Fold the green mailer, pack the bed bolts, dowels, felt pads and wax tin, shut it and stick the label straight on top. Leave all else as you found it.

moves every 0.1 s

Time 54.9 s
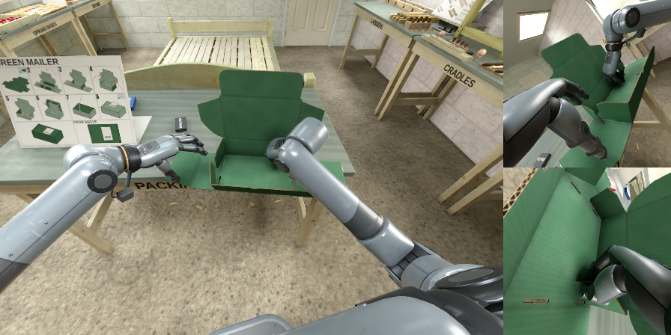C548 R521624365536588530417516553000t515536624i524550624m506550623r487549619e578610279 L450603347535588531432547444090t517506624i528400624m506400625r483400621e380588239 E485548

R501518499502496495500 L485502510495518504500
R502518499502495495500 L488503511496518505500
R502518499502495494500 L491506513496517506500
R502517499502496494500 L494508515496517506500
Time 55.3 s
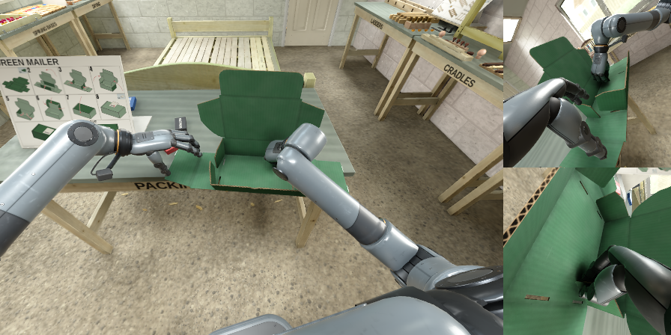C548 R521624365539584538415517550000t515536624i524550624m506549622r487549619e580609278 L445604350535592517416538462090t517506624i528400624m506400625r483400621e381583250 E485548

R502517499502496494500 L496509516497517506500
R502517499502496494500 L497510516497517507500
R502517499501497496500 L498511516497517507500
L498510515497516507500
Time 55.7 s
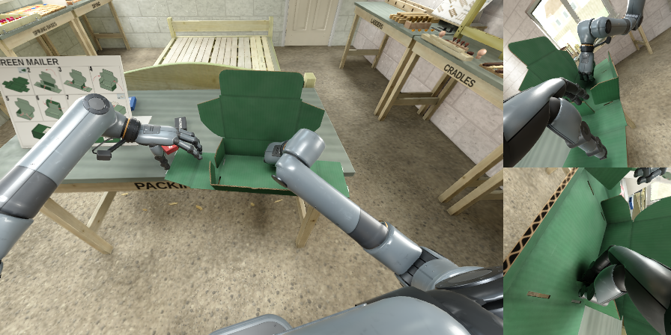C548 R521624365541580544414518547000t516535624i524550624m506548622r487549619e582609276 L443608356529596505406529484090t517506624i528400624m506400625r483400621e388579265 E485548

R502517500 L499506510498510505500
hold
hold
hold
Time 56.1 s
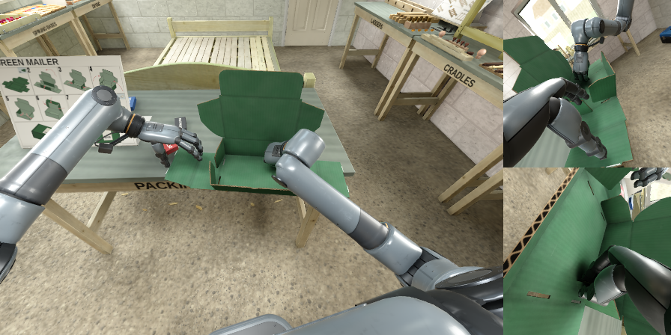C548 R521624365541580544414518547000t516535624i524550624m506548622r487549619e582609276 L442608357526597503404526489090t517506624i528400624m506400625r483400621e392577271 E485548

R503517501 L502510517500505500500
L504518531500510500500
R502518502496500497500 L511519530500510500500
R502518503494501494500 L518516517
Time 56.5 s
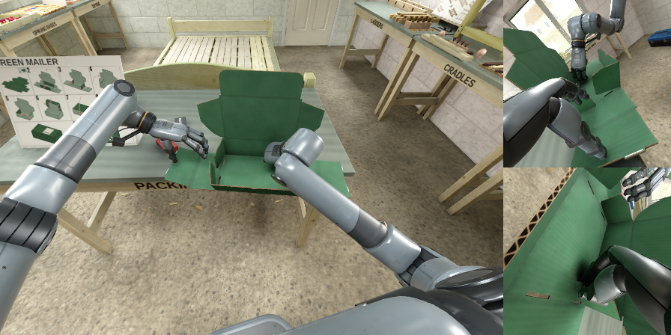C548 R521624365542580543414520547000t516535624i524549623m506548621r487549619e581609277 L445614366527596500404527501090t517506624i528400624m506400625r483400621e403573282 E485548

R502517502492502492500 L524511505500502501500
R502517502491503492500 L529507498
R502518502491503492500 L533503495e498508495
R503517502491503492500 L536501494e498506495
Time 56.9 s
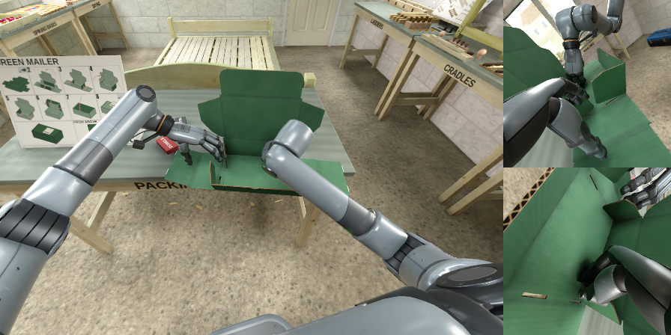C548 R521624366550580535418530549000t516534625i524549623m506547621r487549619e578608284 L456616365526597500403526502090t517506624i528400624m506400625r483400621e407576283 E485548

R503517502490502492500 L535501496500496499500
R503518501490502492500 L535502502500490499500
R503517501492502493500 L531502506499486500500r500499500
R503517500494502495500 L522501507499484500500
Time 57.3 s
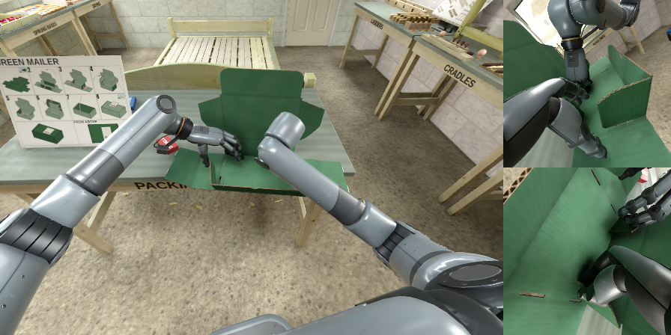C548 R521624366557578526422540548000t517534624i524550624m506547621r487549619e574606289 L471616364526597503404526489090t517506624i528400624m506400625r483401621e407579281 E485548

L512505506500487500500
L504512504500493500500r500499501
R504516499 L500516503
R504514500 L500515503
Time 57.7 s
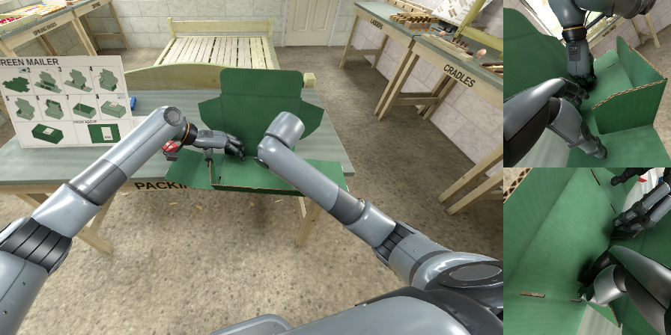C548 R521624366557578526422540549000t517534624i524550624m506547621r487549619e574606289 L474619365525597506406526477090t517506624i528400624m506400625r483400622e405582278 E485548

R504513500 L500511502
L500507500500499500500
L500507497499497500500r500499499
L500507494499495500500
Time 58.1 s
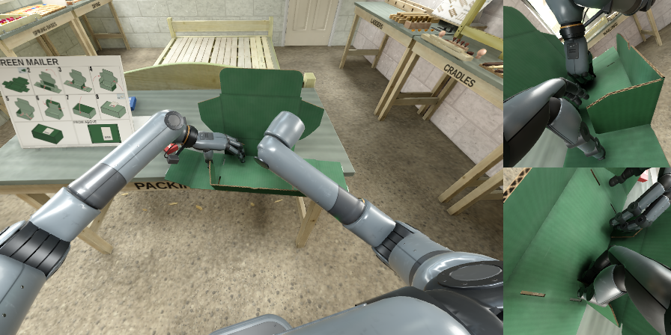C548 R521624366557578525422541548000t517534624i524551624m506547621r487549619e573606289 L473621364524597507407525475090t514506624i528400624m506400625r483400621e405583277 E485548

L500506491499494499500
L500506490499493499500t504501500
L501506491499494499500t505501500
L502505493499496498500
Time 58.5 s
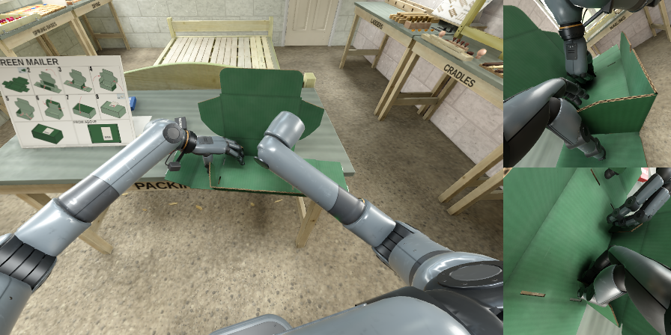C548 R521624366557578525422541548000t517534624i524551624m506547621r487549619e574606289 L473621360524597509409525467090t516507624i528400624m506400625r483400621e400585272 E485548

L502505495500497498500t505500500
L501506498
hold
Lt502500500
hold
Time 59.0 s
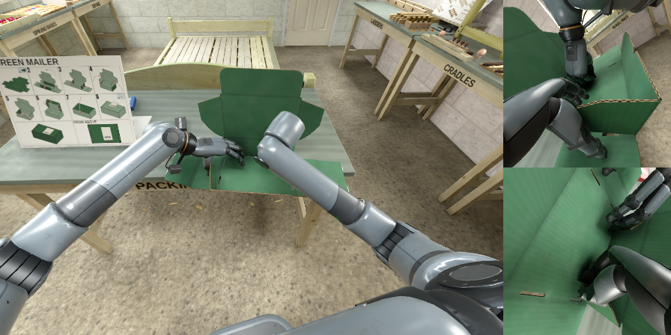C548 R521624366557578525422541548000t517534624i524551624m506547621r487549619e573606289 L474621360524597510410526465090t518507623i528400624m506400625r483400621e399586271 E485548

L495500503499503500500r500501500
L483488508499510500500t501500500
L470478510500512499500
L460479507500509498500t498500500
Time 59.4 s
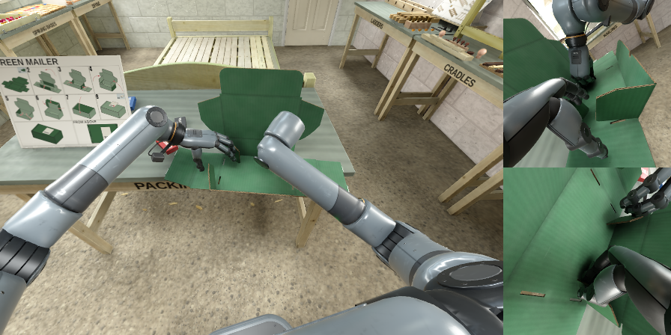C548 R521624366557578525422541548000t517534624i524551624m506547621r487549619e573606289 L465614361525597506406526477090t519506623i528400624m506400625r483401621e399582273 E485548

L454484503500502498500r500499500e483488493
L452485501500495498500
L456486504500490499500
L462489511500487499500
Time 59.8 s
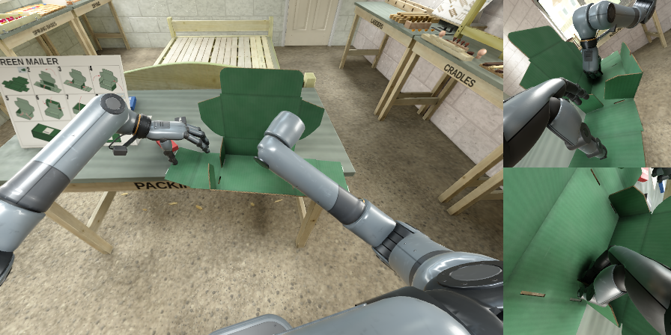C548 R521624366557578525422541548000t517534624i524551624m506547621r487549619e574606289 L445607362527596510409529469090t517506623i528400624m506400625r483400621e391578269 E485548

L472492519500485499500
L483496526500484499500
L491498531500483499500
L494500532500483499500
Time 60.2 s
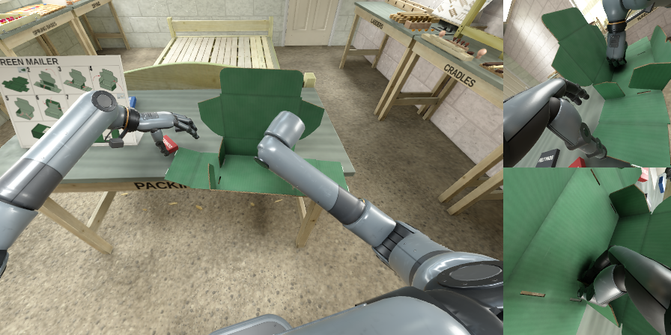C548 R521624366557578525422541548000t517534624i524551624m506547621r487549619e574606289 L438605373526595516420531448090t517506623i528400624m506400625r483400621e390577268 E485548

L499502534501483500500
L507506539501484500500
L515510542500485500500e522495522
L523512544500486501500
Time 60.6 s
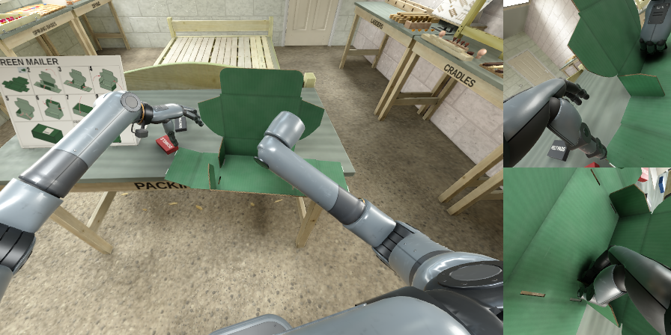C548 R521624366557578525422541548000t517534624i524551624m506547621r487549619e574606289 L441607389523595522434531431090t517506623i528400624m506400625r483400621e396576275 E485548

L525519537501489501500
L523532525501493500500
L517536513
L509528505500499501500
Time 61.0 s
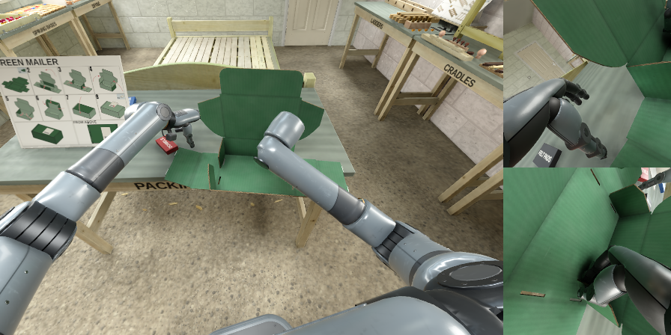C548 R521624366557578525422541548000t517534624i524550624m506547621r487549619e574606289 L449619398521595524441532426090t517506623i528400624m506400625r483400621e408577282 E485548

L503517499500499501500
L499507494500497500500
L497504489500496500500
L495504484500495500500
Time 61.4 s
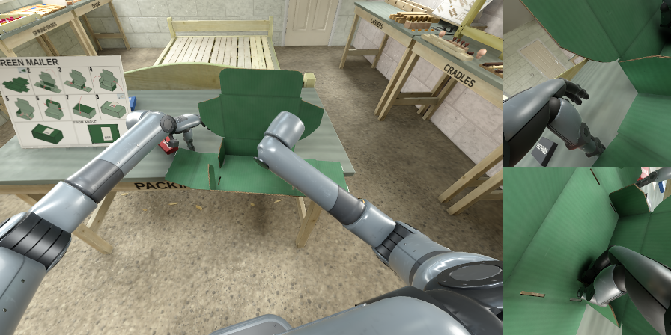C548 R521624366557578525422541548000t517534624i524550624m506547621r487549619e573606289 L448620395519595525443532424088t516505624i528400624m506400625r483400621e405581279 E485548

L496504481500495500500t501502500
L496504481499495500500e480508480
R503513500 L496504483499495500500t501505499e484506483
L497504488500496500500
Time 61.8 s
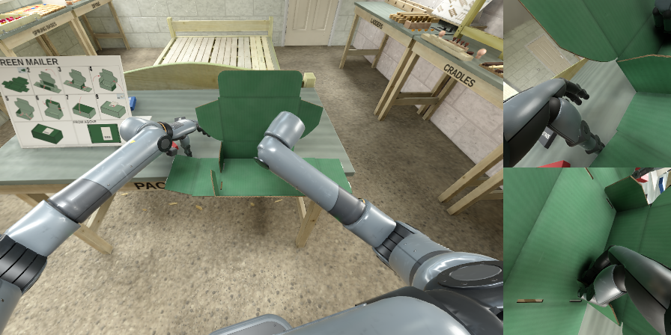C548 R521624366557578526422541548000t517534624i524551624m506548621r487549619e574606289 L446620387516595527449531420086t516503625i528400624m506400625r483400621e397584271 E485548

L498504492t501507498
L499504496499499499500
L499502501t501509498
L498497506499500500500t501510498
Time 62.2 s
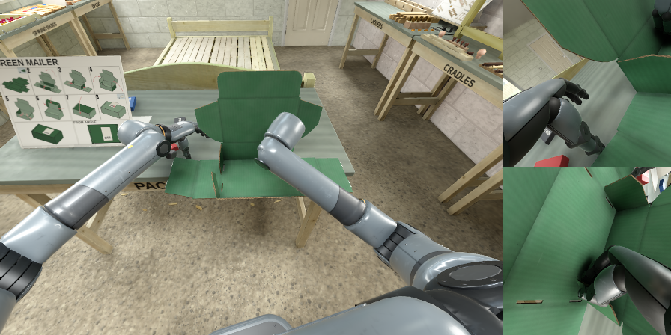C548 R521624365557578527422541547000t516534624i524551624m506548621r487548619e574606289 L445620385517595527451532419088t517505624i528400624m506400625r483400621e396585269 E485548

L495485506500501500500t501510498
L491468501502503499500
L490466497502503498500
L494482498t501503499
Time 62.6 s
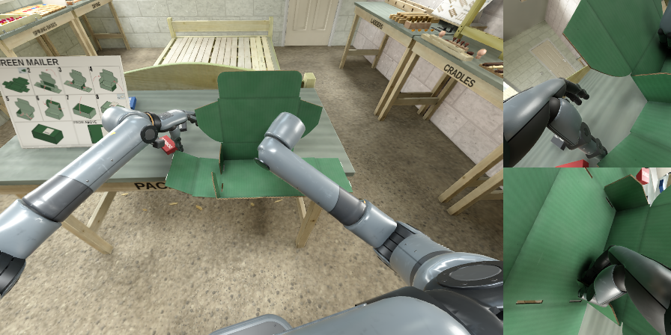C548 R521624365557578527422541547000t516534624i524551624m506548621r487548619e574606289 L442608385519594529449535421092t517508623i528400624m506400625r483400621e393581269 E485548

L499496501t501503499
hold
hold
R503514500 L481495498501503499500t501503500
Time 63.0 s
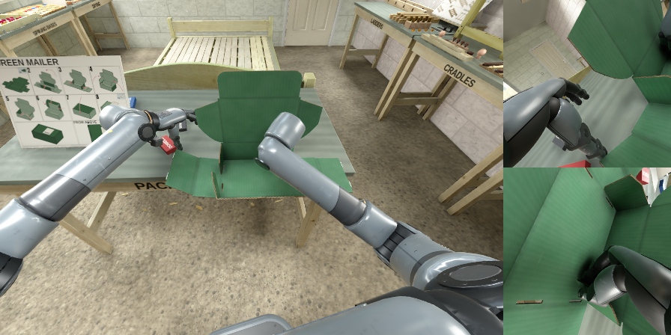C548 R521624365557578527422541547000t516534624i524551624m506548621r487547619e574606289 L442608385520594529449535422091t517508623i528400624m506400625r483400621e392580268 E485548

R503515499 L463489491504506497500
L457489477505507496500t500502500
L464495464505506495500t499497501
L469502458506506494500t499496501
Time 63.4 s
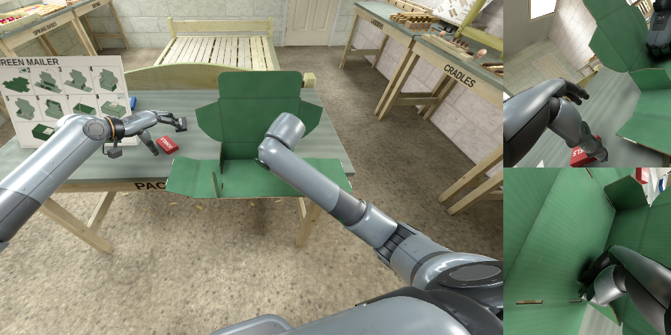C548 R521624365557578527422540547000t516534624i524551624m506548621r487547618e574606289 L425603373529589535444545431092t517509623i528400624m506400625r483400621e383580256 E485548

L472509456507508493500
L476516455507509492500
L479522455507509491500
L480525455507509491500
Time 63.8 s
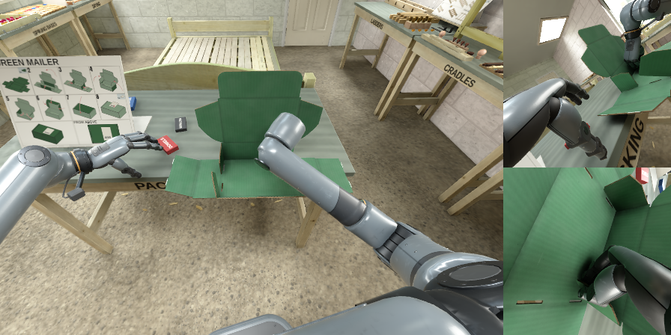C548 R521624365557578527422540547000t516534624i524551624m506548621r487547619e574606289 L416609353543580541442560444090t517507624i528400624m506400625r483400621e378587236 E485548

L481526456507509491500
L482528458507509491500
L485533462507508491500
L494543477507505491500e519524492
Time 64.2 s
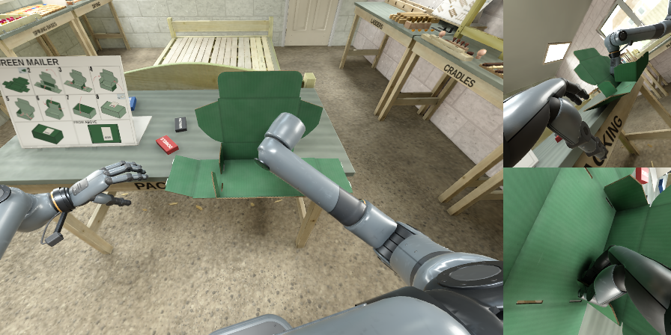C548 R521624365557578527422540547000t516534624i524551624m506548621r487547619e574606289 L410619337556570544444571457090t517507624i528400624m506400625r483400621e384597222 E485548

L504553493506503491500e523525507
L514555503505502491500e526525517
L521549507504501493500e525521518
L534530509502500496500e520516509
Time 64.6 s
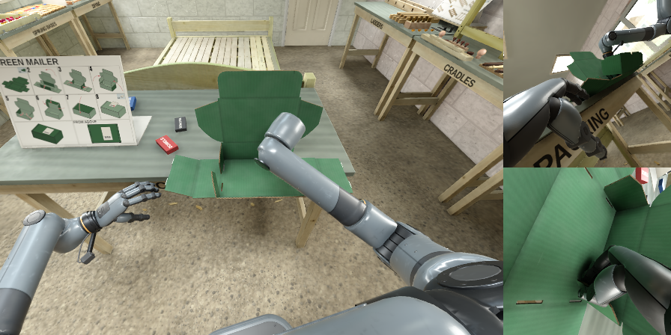C548 R521624365557578527422540548000t516534624i524551624m506548621r487547618e574606289 L416641336566557548453582467090t517507624i528400624m506400625r483400621e394607227 E485548

L543513509e515512500
L531503506e509506497
L511501503e503502498
Le500500499
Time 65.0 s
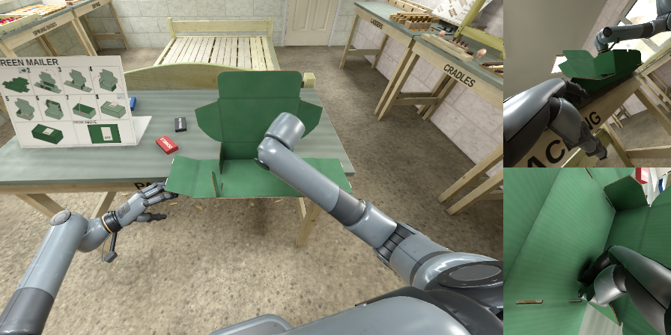C548 R521624365557578527422540548000t516534624i524551624m506548621r487547619e574606289 L426642338566557548454582466090t517507624i528400624m506400625r483400621e399610227 E485548

hold
hold
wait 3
L501501501
hold
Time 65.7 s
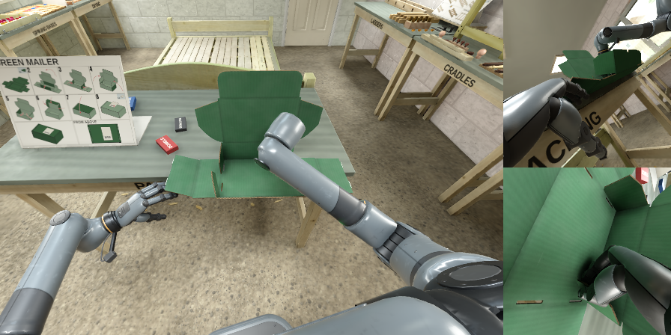C548 R521624365557578527422540548000t516534624i524551624m506548621r487547618e574606289 L426642338566557548454582466090t517507624i528400624m506400625r483400621e398610227 E485548

L500501502
L500501502
L500491503500501500500
L500472504500504500500
L504458505500505500500e485489500
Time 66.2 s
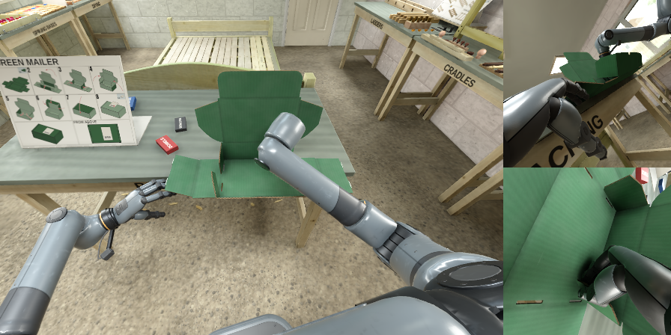C548 R521624365557578527422540548000t516534624i524551624m506548621r487547618e574606289 L426636338568557547453582468090t517507624i528400624m506400625r483400621e397609227 E485548

L511453506499502501500e484487496
L518454506498499502500e485488492
L525455505498498503500e485488493
L531459504496497505500i500499500e482483495
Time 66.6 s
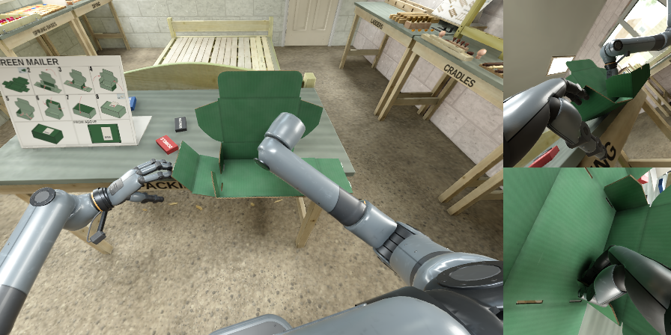C548 R521624365557578526422540548000t516534624i524551624m506548621r487547618e574606289 L433616339566560545450580466089t517507624i528402625m506400625r483400621e390603225 E485548

L535464503494496508500e476473499
L536471501493495509500i500498500e471464503
L534479499492493509500i500498500e469456506
L531485497493491508500i500498500e472452509
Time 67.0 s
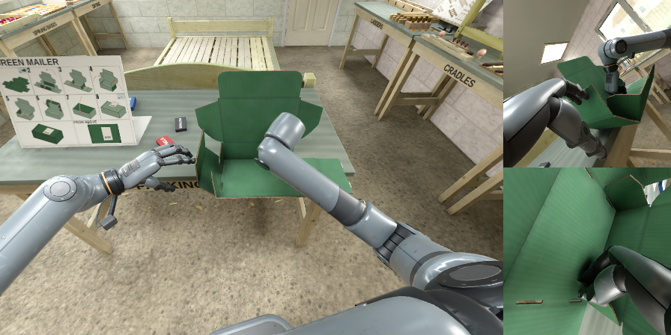C548 R521624365557578526422540548000t516534624i524551624m506548621r487547618e574606289 L448604339553573543443568454090t517507624i528401625m506400625r483400621e378588226 E485548

L526489496495492506500e484468507
L522492496495493504500i500498499e500499503
L519494497495493504500
L518497497496491504500
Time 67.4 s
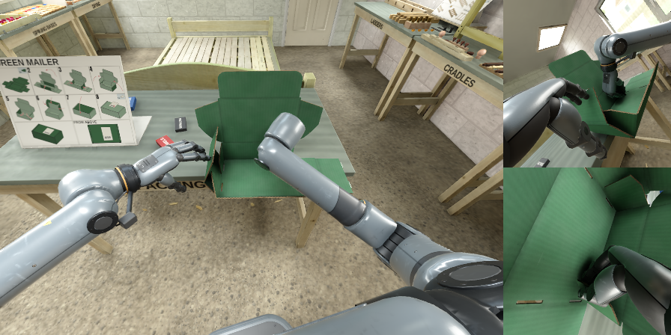C548 R521624365557578526422540548000t516534624i524551624m506548621r487547618e574606289 L457600336542580542444559442091t517507624i529400625m506400625r483400621e376585228 E485548

L519498496496487504500
L515499496497486503500
L507500499i500501500
hold
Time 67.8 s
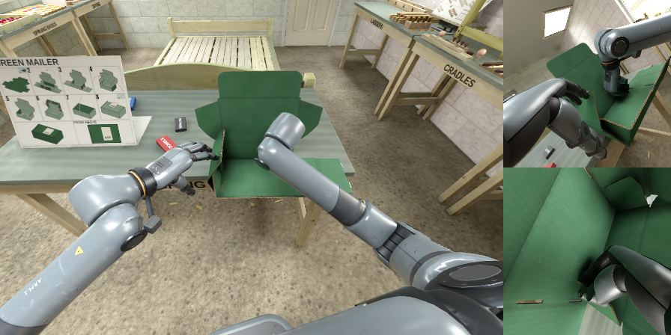C548 R521624365557578526422540548000t516534624i524551624m506548621r487548619e574606289 L462599334532583545452555432091t517507624i529399624m506400625r483400621e387600226 E485548

hold
L500502503499500500500i500501501
hold
R503516499 L505505500500497500500i500502501
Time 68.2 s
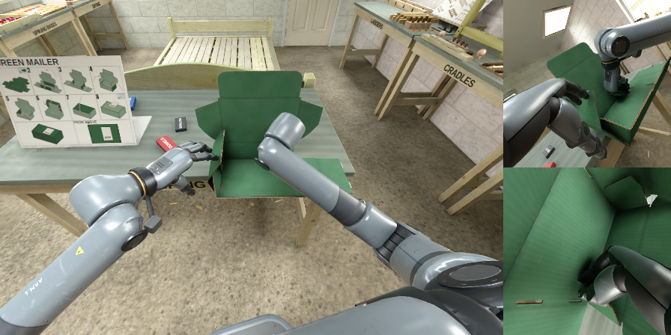C548 R521624365557578526422540548000t516534624i524551624m506548621r487547618e574606289 L462599334532583545452555432091t517507624i529399625m506400625r483400621e387600226 E485548

R503517499 L514511494501490500500
L519513491502485499500
L518512494505483498500i500502500
L516512498506483498500
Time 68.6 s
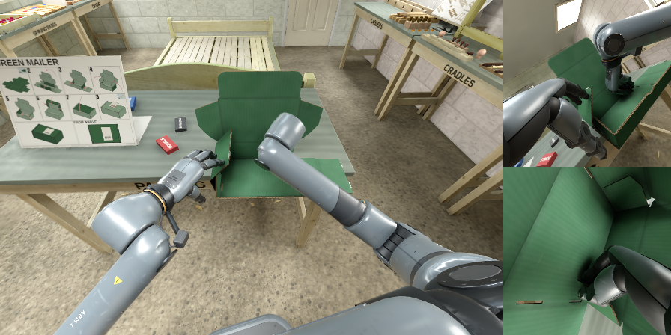C548 R521624365557578527422540548000t516534624i524550624m506548621r487547618e574606289 L468603331525581554467559427091t517507624i528400625m506400625r483400621e405615218 E485548

L515513499506483498500
L515512501505483498500
L514510505502483500500e558510485
L511506513498487501500i500503501e533506509
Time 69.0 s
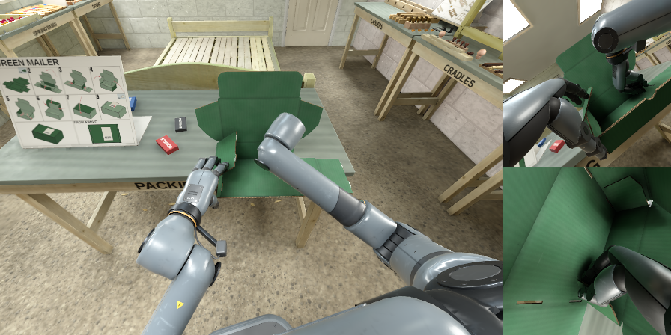C548 R521624366557578527422540548000t516534624i524551624m506548621r487547618e574606289 L474607331512575565487566426090t517507624i528400625m506400625r483400621e432622208 E485548

L507502523493495501500e502504537
L505499528492502501500e481500548
L503499525496506501500e475497538
L502501518500505500500e483497520
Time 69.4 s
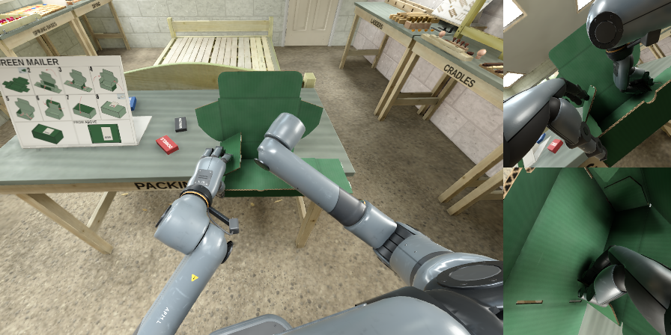C548 R521624365557578526422540548000t516534624i524550624m506548621r487547618e574606289 L476606339510580559488560421090t517508623i528403625m506400625r483400621e428623223 E485548

Li500499499
L501502505500501500500t500498500i500498499
hold
L501502503i500497500
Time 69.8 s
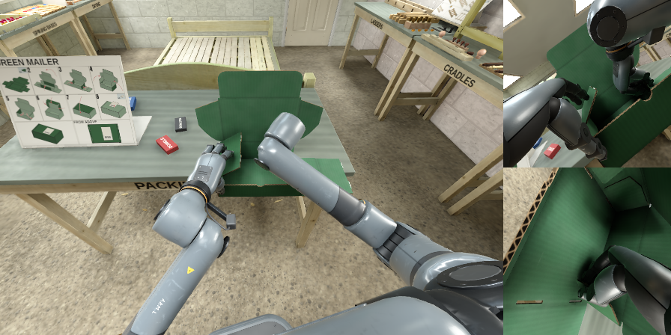C548 R521624366557578526422540548000t517534624i524550624m506548621r487547618e574606289 L476606341512580559485561422090t517508623i528402625m506400625r483400621e426622225 E485548

Lt500498501i500501500m500501500r500502500
L504504504499504503500i500505500m500507500r501507500
L506507505498509507500m500510500r500505500
L506509505496509510500t500499500i500505500m500505500r500505500
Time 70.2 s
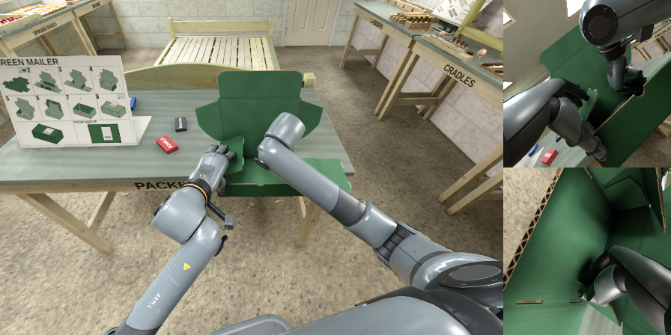C548 R521624365557578526422540548000t517534624i524550624m506548621r487547618e574606289 L477607342511581557475558422085t517507624i528404625m506408625r483405621e423621228 E485548

L506509505494506512500i499506500m500504500r500505500
L505508505493502511500t500497501i500502501m500501500r501507500
L504506505492499509500t500493502i500503501m500502500
L503506505492497508500t500492502i500504501m500502500r500503500
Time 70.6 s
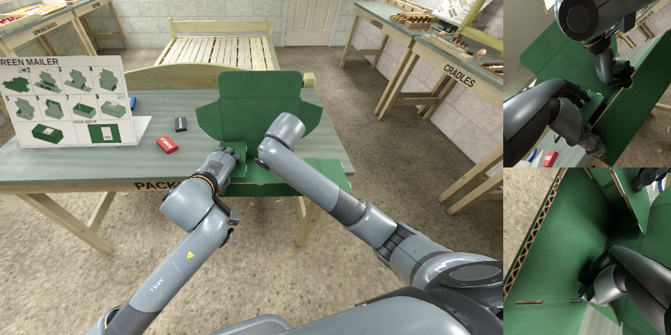C548 R521624365557578526422540548000t517534624i524550624m506548621r487547618e574606289 L479610343501587549467547418081t517505624i528408625m506409625r484412621e420619237 E485548

L502506505492497508500i500503500r500502500
L502505506493496508500
L501506506493495508500
L501506506493495508500
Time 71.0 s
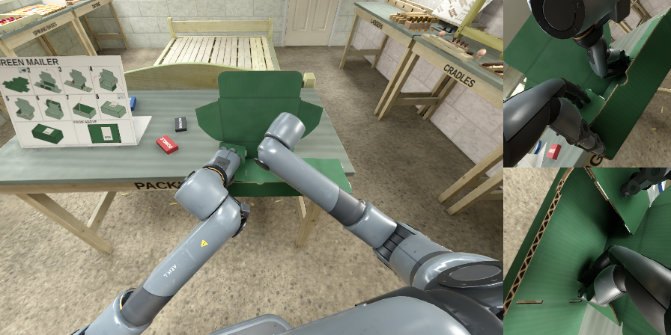C548 R521624366557578526422540548000t517534624i524551624m506548621r487547618e574606289 L479611343488591540467534412075t516502625i527411625m506411625r484414621e424618245 E485548

L501506506493496508500e504493521
L501504505495497505500e499493516
Lt501496500i500501500
Lt501495500m500501500
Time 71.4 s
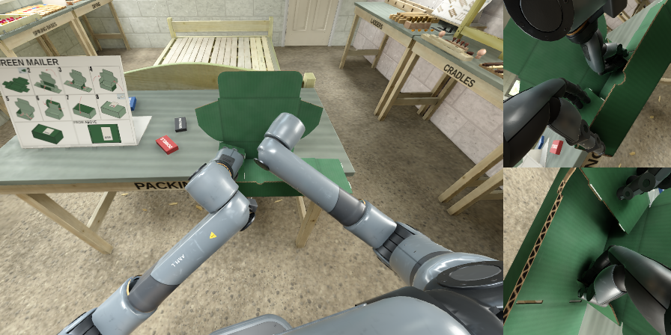C548 R521624366557578526422540548000t517534624i524551624m506548621r487547618e574606289 L479612344479592533468526409073t517501625i527411625m506411624r484414621e424616251 E485548

Lt501494500i500502500
L499503503499500500500t500493500i500503500m500502500r500501500
L496503500498506500500t500495500i500501500m500501500r500499500
L492503496497513499500t500499500i501495500m500496501r499494500
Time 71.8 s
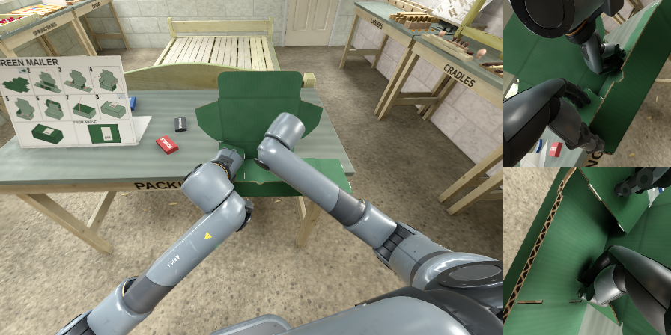C548 R520624365556578526422540548000t517534624i524550624m506548621r487547618e574606289 L478612343481592534462525411070t518498625i527412625m506410624r484413621e423616250 E485548

L490503494498518498500t499504499i501491499m500494500r499490500
L489504495498519497500t499506499i501492499m500495500r499491500
L491504497499519496500i501495499m500497500
L493504499499518495500i500497500
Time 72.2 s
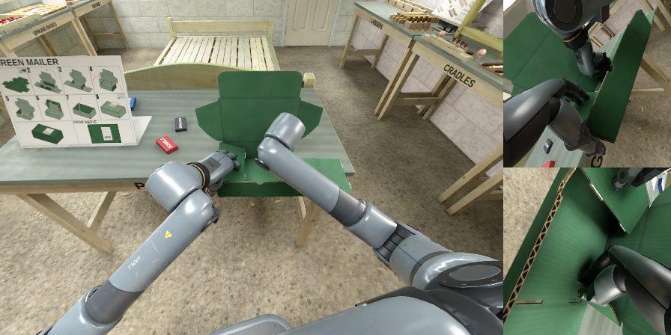C548 R521624365557578526422540548000t517534624i524550624m506548621r487547618e574606289 L475613340495593536440526424085t517503624i528402624m506401624r483403621e412614244 E485548

L494505502499517493500
L494506505499517491500i500500501
L495506508499516489500i500502501m500502501
L497507509498515489500m500503501
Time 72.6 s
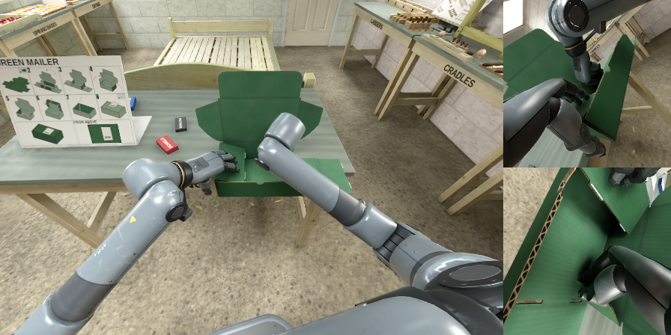C548 R521624365557578526422540548000t517534624i524550624m506548621r487547618e574606289 L473614341517592534428535441085t517503624i528402625m506401625r483403621e403610242 E485548

L499507509498516490500i500502500
L500507508498517491500m500503500
L500506507498518492500
L501506506498518493500e497491515
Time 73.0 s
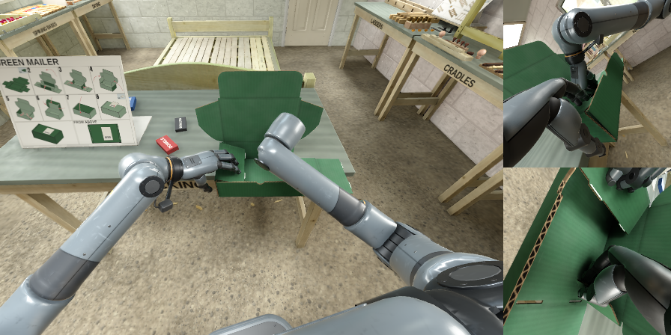C548 R521624365557578526422540548000t517534624i524550624m506548621r487547618e574606289 L473615343536589526420544460083t517503624i528403625m506403624r483403621e397604245 E485548

L501506505498518493500
L502506505498518493500
L503505505499518493500
L502505505499518493500
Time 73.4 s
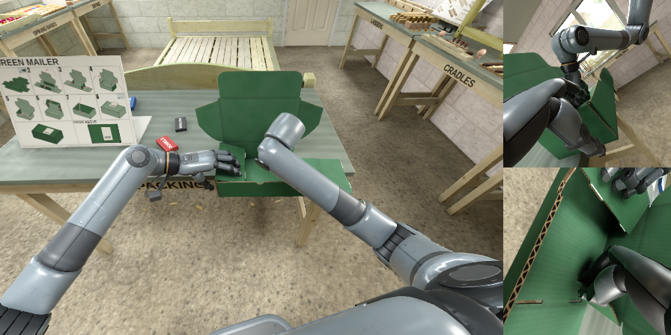C548 R521624365557578526422540548000t517534624i524550624m506548621r487547618e574606289 L474616344551585514417553482083t517503624i528403625m506404624r483403621e399602253 E485548

L502505506499518493500
L502505506499518494500
L502504504499512496500
L501502503m500500501
